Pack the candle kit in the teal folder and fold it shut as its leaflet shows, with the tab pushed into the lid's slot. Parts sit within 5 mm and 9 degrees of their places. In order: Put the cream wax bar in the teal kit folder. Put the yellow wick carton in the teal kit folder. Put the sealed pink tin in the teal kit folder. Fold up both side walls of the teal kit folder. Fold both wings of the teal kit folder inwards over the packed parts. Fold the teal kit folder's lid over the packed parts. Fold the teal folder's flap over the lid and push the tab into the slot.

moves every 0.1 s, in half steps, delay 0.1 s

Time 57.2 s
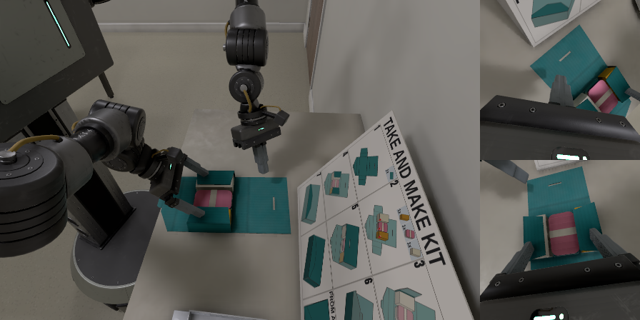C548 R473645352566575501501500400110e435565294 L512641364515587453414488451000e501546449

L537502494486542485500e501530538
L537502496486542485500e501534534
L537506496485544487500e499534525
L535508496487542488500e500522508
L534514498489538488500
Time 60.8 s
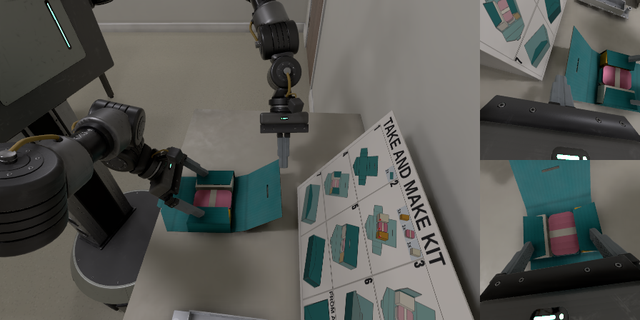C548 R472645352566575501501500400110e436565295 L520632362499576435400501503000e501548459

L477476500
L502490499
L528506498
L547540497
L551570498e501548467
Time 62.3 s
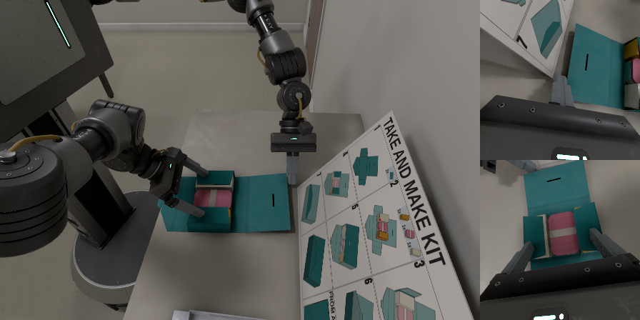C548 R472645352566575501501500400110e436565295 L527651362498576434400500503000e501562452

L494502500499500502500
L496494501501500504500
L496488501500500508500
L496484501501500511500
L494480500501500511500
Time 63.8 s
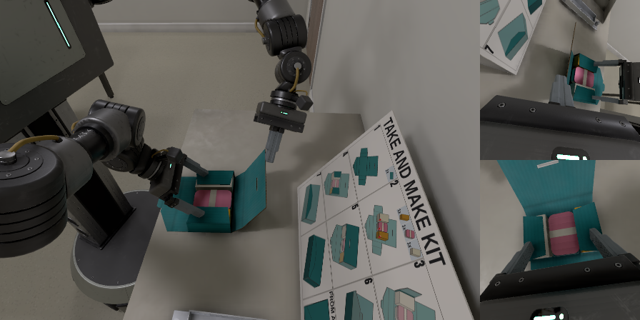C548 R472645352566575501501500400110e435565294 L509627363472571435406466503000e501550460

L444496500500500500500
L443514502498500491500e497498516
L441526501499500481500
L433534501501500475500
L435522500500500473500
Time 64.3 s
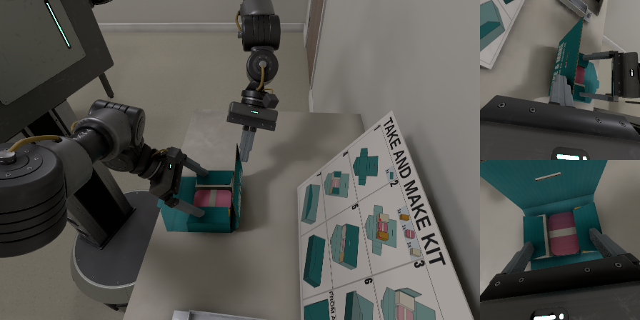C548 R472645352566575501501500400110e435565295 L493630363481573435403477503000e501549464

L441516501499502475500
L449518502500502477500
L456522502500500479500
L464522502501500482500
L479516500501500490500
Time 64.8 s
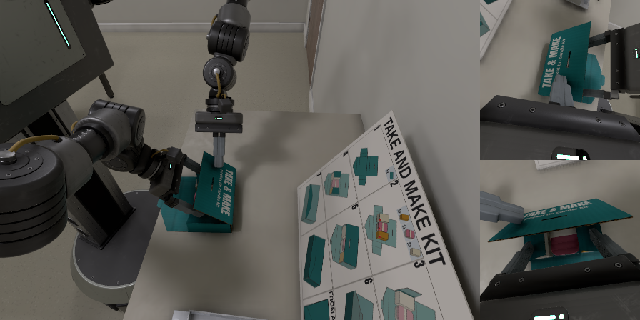C548 R472645352566575501501500400110e435565295 L480635363497575434400498503000e501552461

hold
hold
hold
R501502498498506491460
R499496498499510481460e521496550
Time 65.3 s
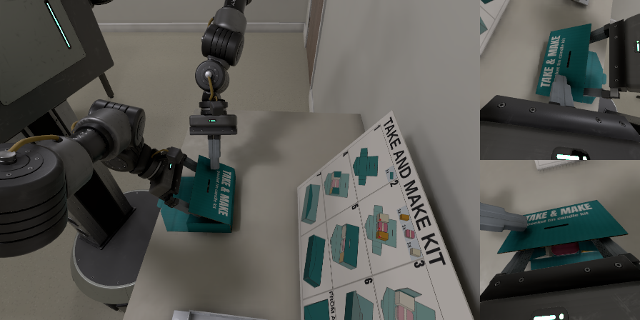C548 R472644352568573500500500400110e436565296 L479636363498576434400500503000e501553461

R492492500501508484460
R485490500501502490460 L500502500
R479494500499488496460 L496508501
R477496501498478499460 L494512500
R475496501500472500460 L494514500
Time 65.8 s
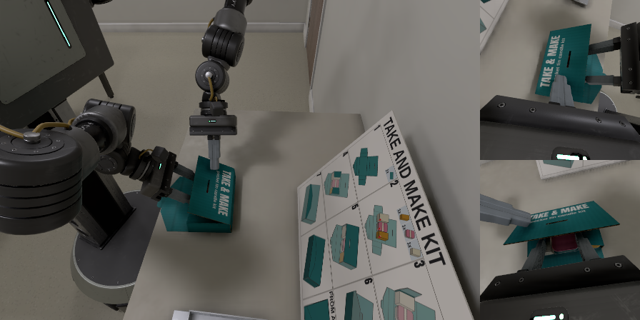C548 R468643352574567503504500400043e436564297 L479637363498575434400499503000e501554461

R472492502502470501460 L496514499
R473488500500468500472 L496514499
R472484504501468498500 L496514499
R476486505502466499500 L496516501
R479490506502458501500 L496518499
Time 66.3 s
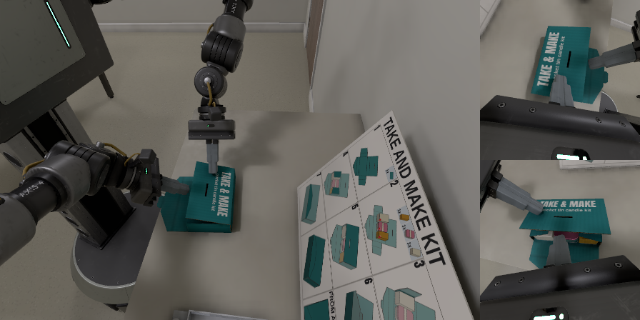C548 R461641352570568523531500405000e419569271 L477640363498575434400500503000e501557460

R482492505501450498500 L498520499
R482492505501446498500 L498520499
R482494505502446499500 L498520501e500510494
R482496503502446501500e474468474
R480498503500446500500 L499510502
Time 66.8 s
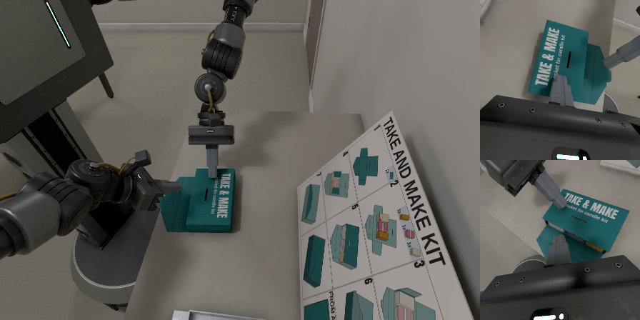C548 R456640354552568552570500429000e407567260 L477644363498575434400500503000e501560460

R483498501500446500500
R479502502499448502500
R473506500498450501500
R465514500495452503500
R456528502491458502500
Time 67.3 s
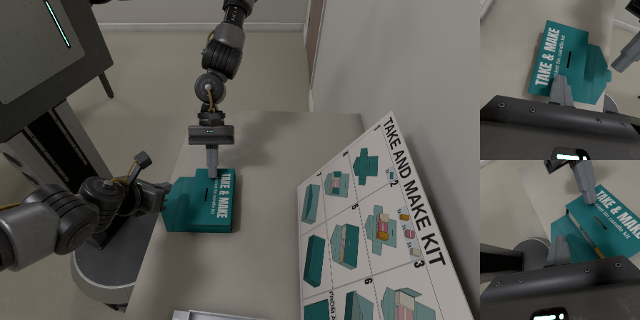C548 R449641354523569568595500468000e407561259 L477644363498575434400500503000e501560460

R449540502489462503500
R449542502489466503500
R458536500491470503500
R475520501493482502500
R492506500
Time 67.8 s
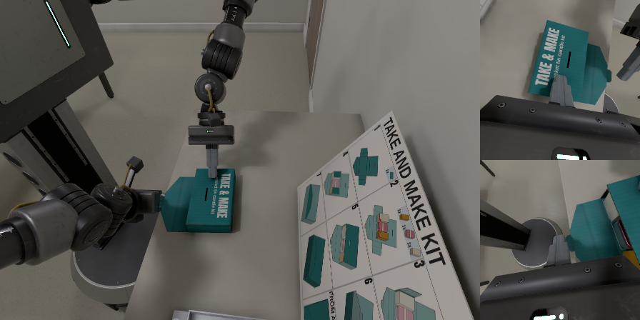C548 R437650355503575566600500496000e412561263 L477644363498575434400500503000e501560460

hold
hold
R502510501
R504518501502498501500
R506518500
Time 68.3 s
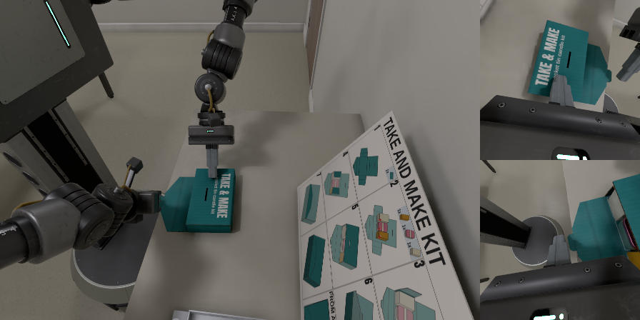C548 R437652355502575566600500497000e412562263 L477644363498575434400500503000e501560460

R506514500500500500500
R506508500
R507502498
R507500498
R506498500
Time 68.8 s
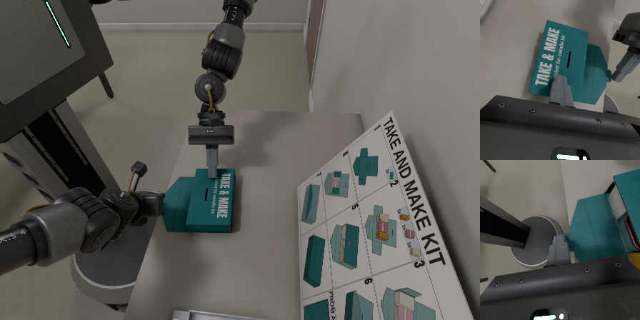C548 R438654355502575566600500497000e413564264 L477644363498575434400500503000e501560460

hold
hold
R506500500
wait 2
R506494500
R506488500
R506482500
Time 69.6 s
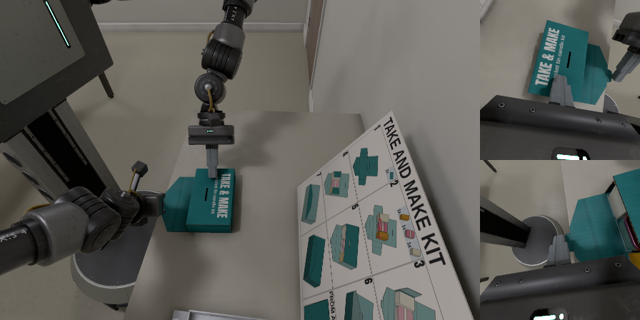C548 R438653354501575566600501497000e413563264 L477644363498575434400500503000e501560460

R506480500
R508478500
R508478500
R511484499
R508494500
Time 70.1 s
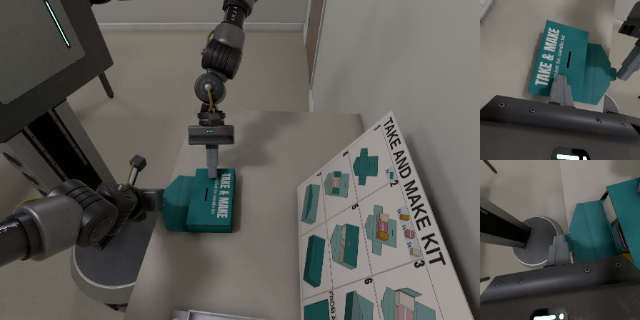C548 R439648354502575566600500497000e413559264 L477644363498575434400500503000e501560460

R498506501
R487516500
R487526500
R496528501
R504518501
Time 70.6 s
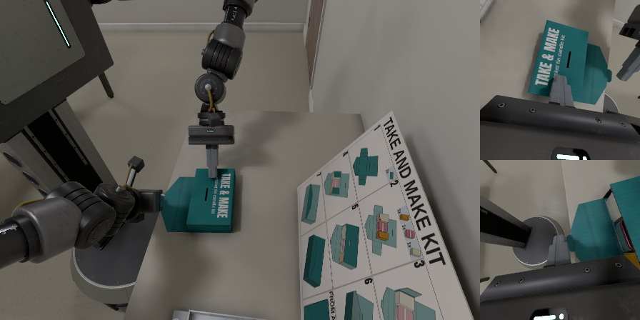C548 R438652354502575566600500497000e412563263 L477644363498575434400500503000e501560460

R508506500
R509498498
R507496498
R507494498
R509494498
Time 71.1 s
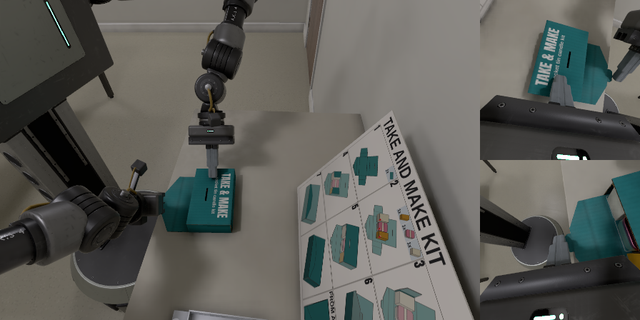C548 R439653355502575566600500497000e413563264 L477644363498575434400500503000e501560460

R513496500
R516498501
R518498501 L498510501502502501500
R518498501
R520496502
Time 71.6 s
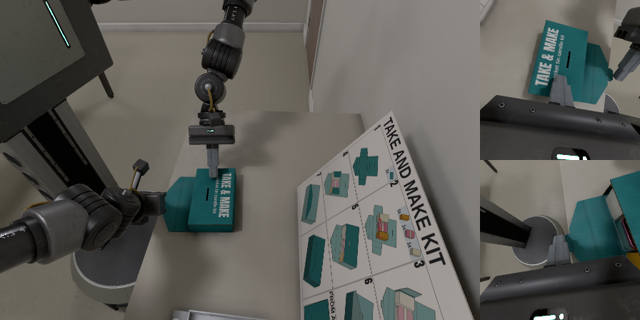C548 R440652354501575566600502497000e413562264 L478644364499575434400501503000e501560460

R521492500 L494510498
R523494500
R513500500
R508502500
R504502499
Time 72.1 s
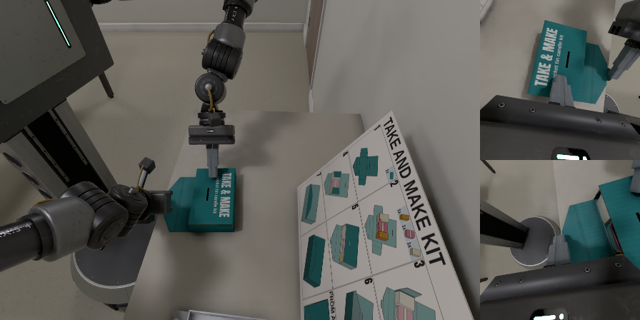C548 R444651354502575566600500497000e415562265 L477644363498575434400500503000e501560460

R502502499
R501500498
R490492499
R479486500
R475490501
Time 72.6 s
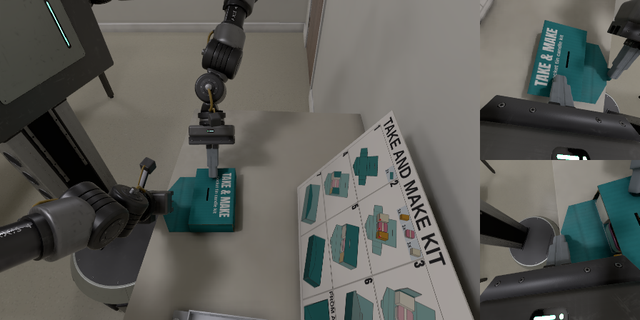C548 R443650354502575566600500497000e414561264 L477644363498575434400500503000e501560460

R479498500
R488502499
hold
hold
hold
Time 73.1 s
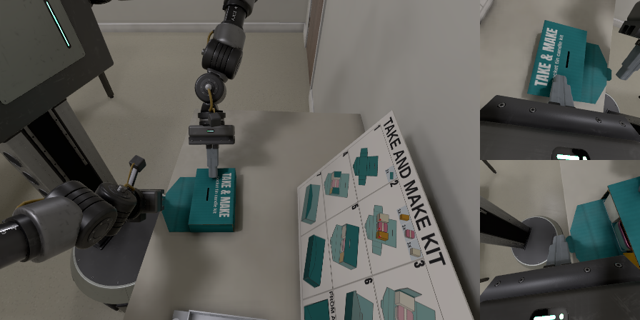C548 R439649354502575566600500497000e412561263 L477644363498575434400500503000e501560460

R497498497501498484514 L498512499
R495496494500496465500e469510476 L498514499
R495500494499496454500
R501506498500498450500
R502510499500500452500
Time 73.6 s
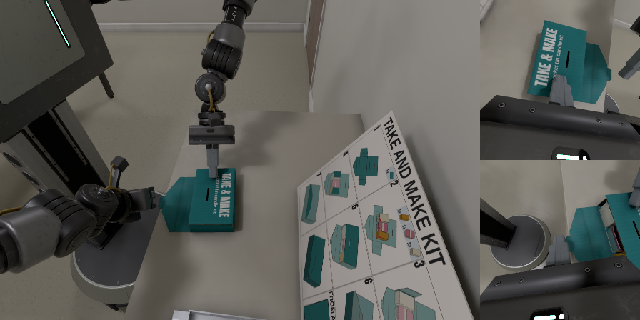C548 R438650354523572566595470499000e404567258 L477644363498575434400500503000e501560460

R507512498500502456500
R513514500501500469500
R519516499501500482500
R519516499501500490500
R515514498
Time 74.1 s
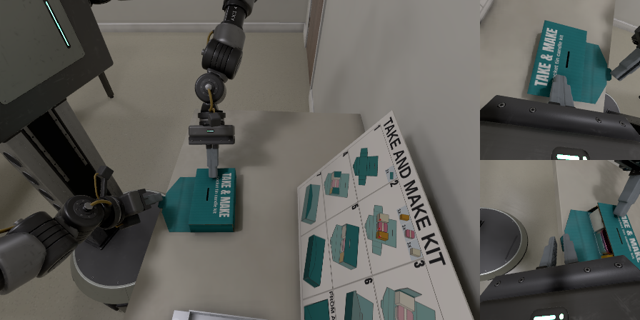C548 R441653354541564565585447499014e396578255 L477644363498575434400500503000e501560460

R511508499
R509504498499500504500
R506502500499500518500
R506500500501502534500e549452517
R508500500500502544500
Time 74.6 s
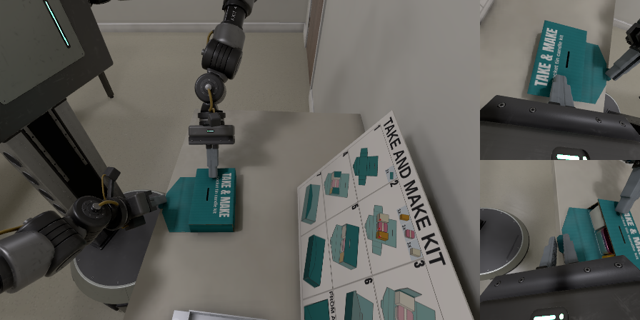C548 R443654354533568566590457499014e401574257 L477644363498575434400501503000e501560460

R509500498500500548500
R509500498499500552500
R511500499499500554500
R513498500498502543500
R515498500500502529500
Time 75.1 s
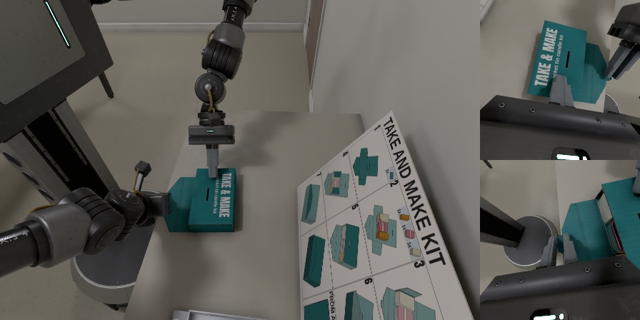C548 R443653354499575566600501500014e415563266 L477644363498575433400500503000e501560460

R515498498500502515500
R517498499498502506500
R518498501499502498500
R518496501501502490500
R520494502500502485500
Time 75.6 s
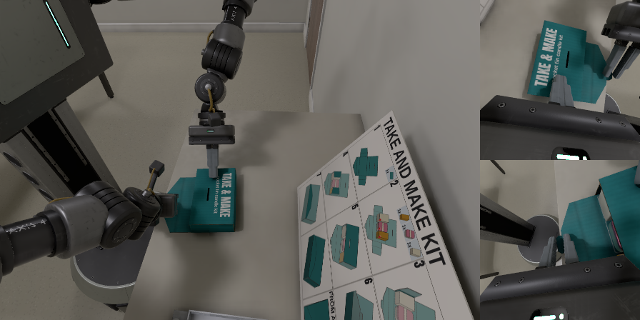C548 R445652353495575566600508500016e417562267 L477644363499575434400501503000e501560460

R523494500501502484500
R523500500
R515502500
R515500500
hold
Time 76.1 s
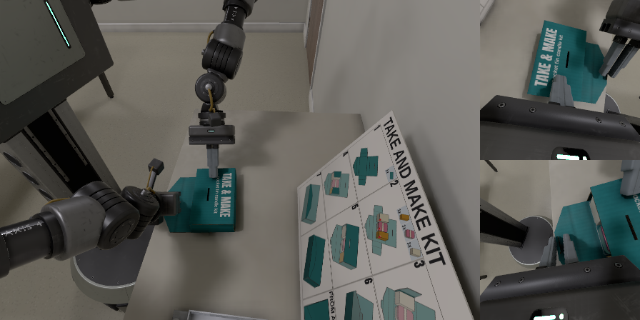C548 R448651354500575566600501499014e416562267 L477644363499575434400501503000e501560460

R506502500
R500500500
R490492499
R477482500
R461482499
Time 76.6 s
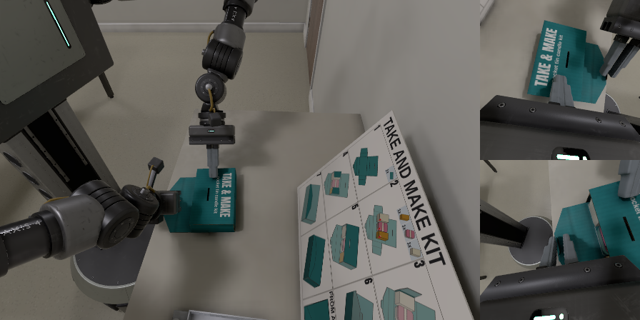C548 R447649354501575566600500499014e415561266 L477644363498575433400500503000e501560460

R451490498
R459504498e487498488
R473512500e493502494
R487508500e498506499
R496504499
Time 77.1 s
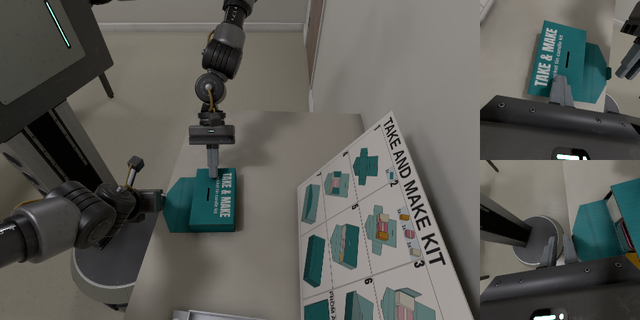C548 R438649354501575566600500499014e412561263 L477644363498575434400500503000e501560460

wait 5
R502502499
hold
hold
hold
R503506497500500500486
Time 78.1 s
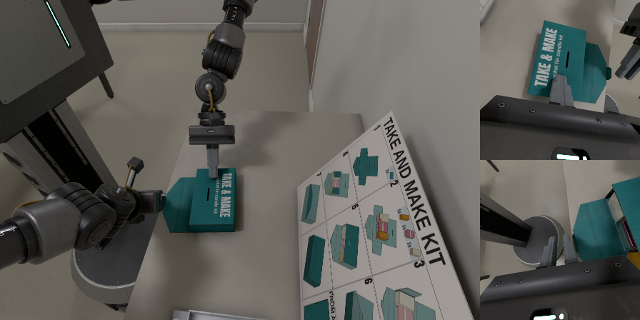C548 R438650354501575566600500499014e412561263 L477644363498575434400500503000e501560460

R507510496500498500500
R513514498
R517514499
R517512499
R515510498
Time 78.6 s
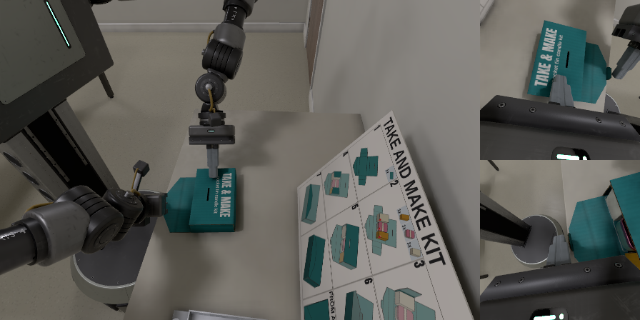C548 R441653353500575566600500500000e413563264 L477644363498575434400500503000e501560460

R513508500
R511506499
R513504500
R511502499
R511498499
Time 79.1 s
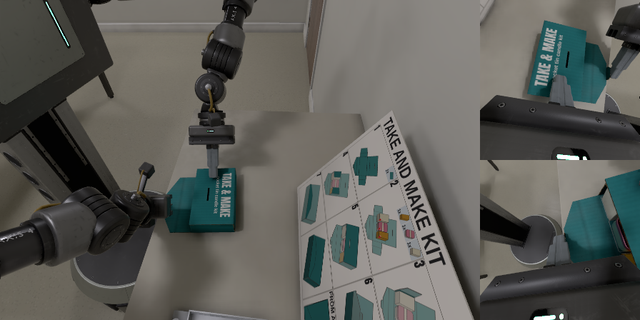C548 R443653353500575566600501500000e414563265 L477644363498575434400501503000e501560460

R506494500
R508486500
R511478499
R513470500
R516466501
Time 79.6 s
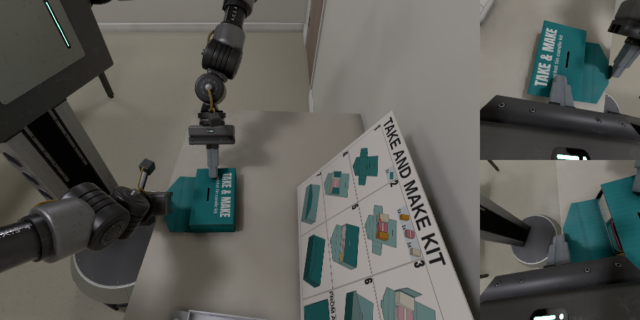C548 R443649353499575566600501500000e414560265 L477644363498575434400501503000e501560460

R523462500
R529462500
R535462500
R542464500
R546470499
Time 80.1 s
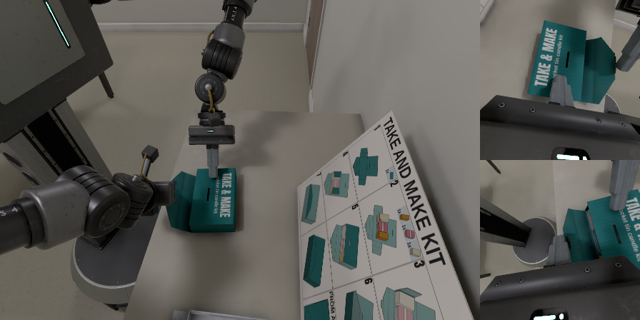C548 R450639353499575566600501500000e416553266 L477644363499575434400501503000e501560460

R548478500
R552484499
R554490499
R552496501
R548500500 L496514501
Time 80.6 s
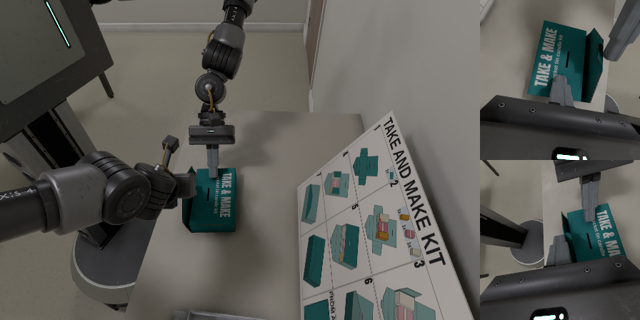C548 R462634353500575566600500500000e420550270 L477644363498575433400500503000e501560460

R540506499
R534510499
R529512500
R525514499
R513516500
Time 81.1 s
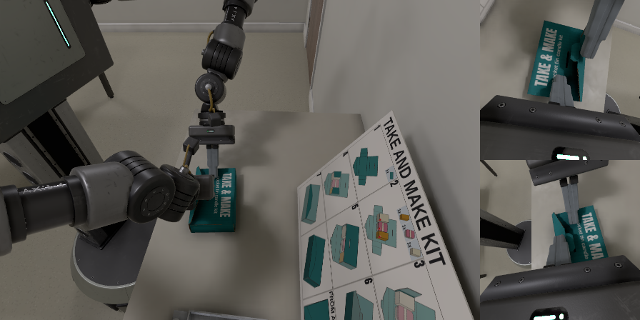C548 R470637353499575566600501500000e424552275 L477644363499575433400501503000e501560460

R501520498
R492524498e502506501
R490524499e502508501
R492516500
hold
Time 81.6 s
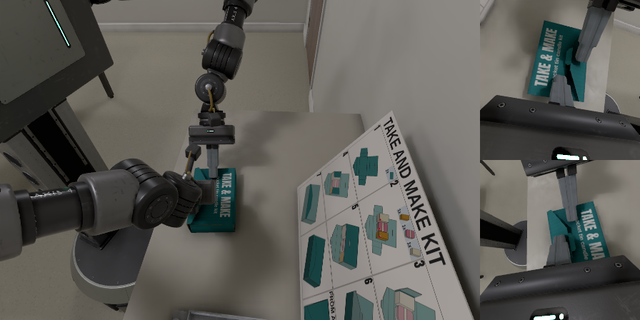C548 R469641353500575566600500500000e424554275 L477644363498575433400501503000e501560460

hold
hold
R498504499
hold
hold
R498506499
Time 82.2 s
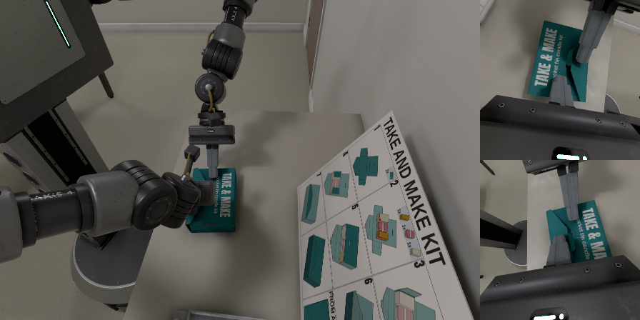C548 R469641353500575566600500500000e424554275 L477644363498575433400501503000e501560460

R498508499
R500508500
hold
hold
hold
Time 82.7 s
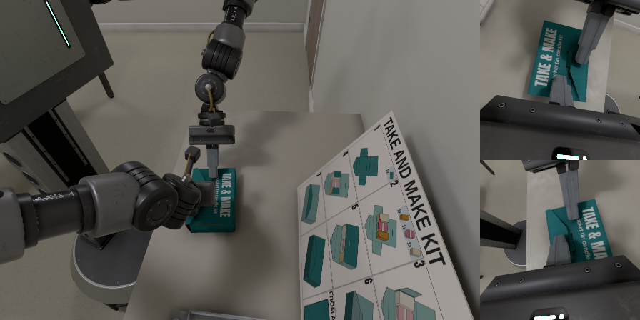C548 R469642353500575566600500500000e424555275 L477644363498575433400501503000e501560460

R500504500
R502506499
R504508499
R504508499
R504508499
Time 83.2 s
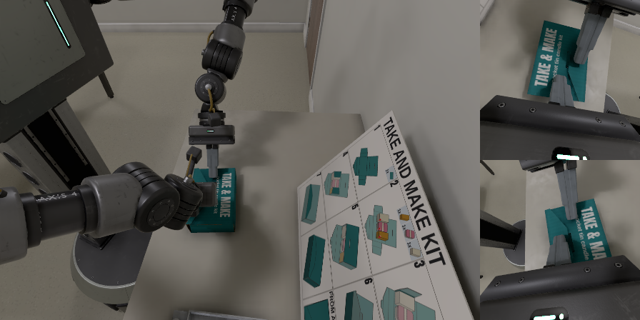C548 R470643353500575566600500500000e425556276 L477644363498575433400501503000e501560460

R504508499
R502508499
R502508501
R502510501
hold
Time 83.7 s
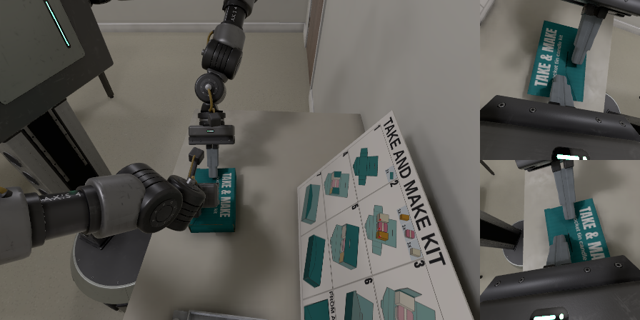C548 R470643353500575566600500500000e425556276 L477644363499575433400501503000e501560460

R502512501
hold
R502502499500500500500 L502502499500500500500
R500502500
hold
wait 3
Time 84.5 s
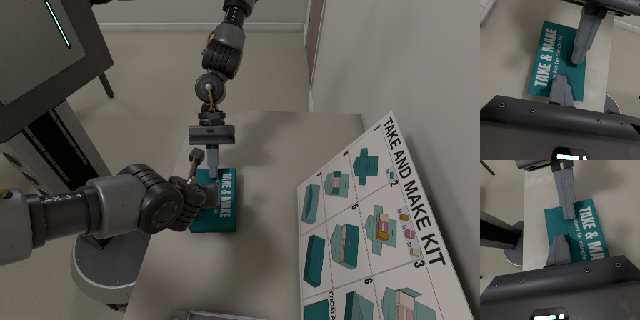C548 R471643353500575566600500500000e425556276 L477644363499574433400501503000e501560460

R499484498498500499540 L500488500500500500540
R500466492498502499540 L499474502500500500540
R506458473500506500540 L499462504500496500540
R510460453502510501540 L495462509500490500540
R514464439502514501540 L494460513500486500540
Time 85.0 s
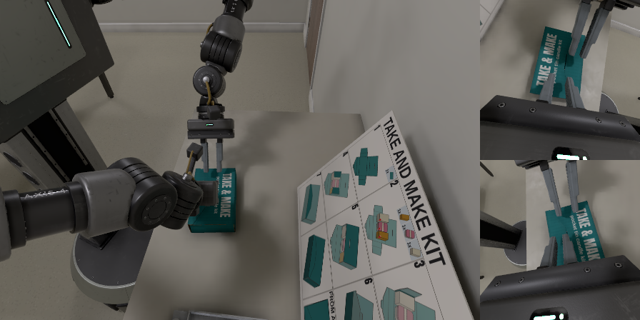C548 R472636348503575566600500496027e422551272 L477637364501574433400501500037e501555462

R517466434502514501538 L493460517499482502527
R515472442500512500500 L493464517499482502500
R512476453500510500500 L493470517500486500500
R505488474500506500500 L497482510500492500500
hold
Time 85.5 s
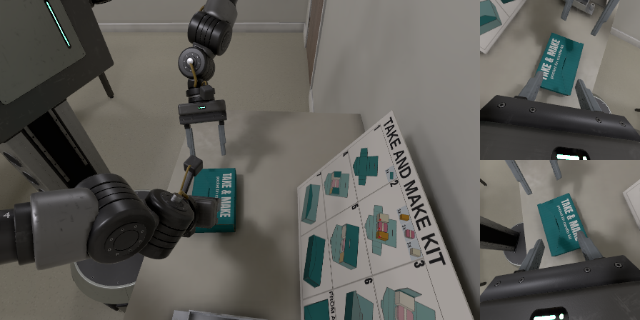C548 R475629334510575566599500486065e415547265 L476629368509574434401500487064e501549464

L500502500
hold
hold
hold
R498498501
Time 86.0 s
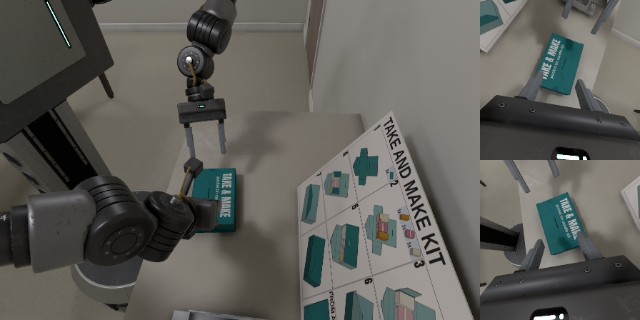C548 R475629334510575566599500486065e415547265 L476629368509574434401500486064e501549463

hold
hold
R498500499
hold
hold
hold
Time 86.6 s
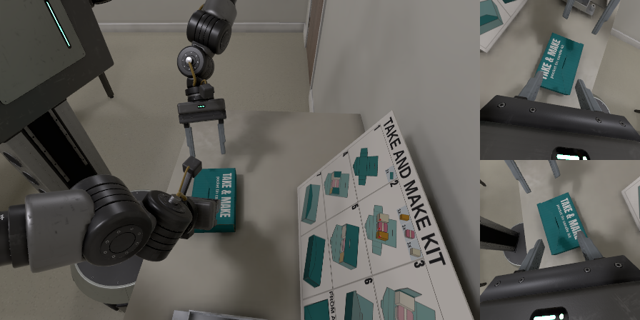C548 R475629334510575566599500486065e415546265 L476629368509574434401500486064e501549463

hold
hold
hold
R500500500
hold
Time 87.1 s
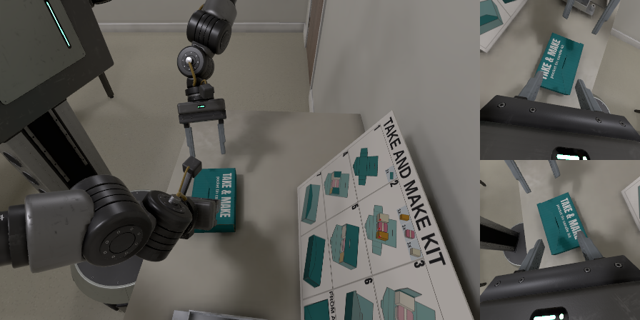C548 R475629334510575566599500486065e415546265 L476629368509574434401500486064e501549463

hold
hold
hold
hold
hold
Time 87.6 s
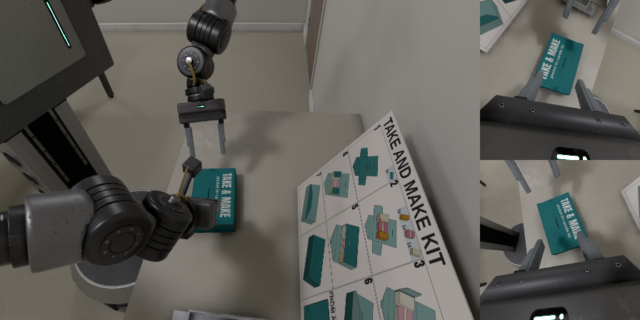C548 R475629334510575566599500486065e415546265 L476629368509574434401500486064e501549463

done
